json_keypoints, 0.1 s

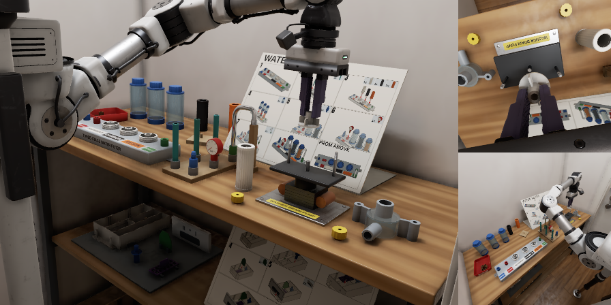R 601 -354 196, 0 1 -100, -1 100 1, 14. Base. Camera -127 -758 365, 73 61 -31, 65 -76 5
{"arm": {"points": [601.8, -355.3, 315.7, 601.5, -371.6, 195.6, 601.2, -337.2, 195.9]}, "base": [0.0, 0.0, 0.000]}

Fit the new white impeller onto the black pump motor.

{"arm": {"points": [598.9, -361.8, 280.1, 598.4, -375.2, 160.1, 598.4, -348.5, 160.1]}}
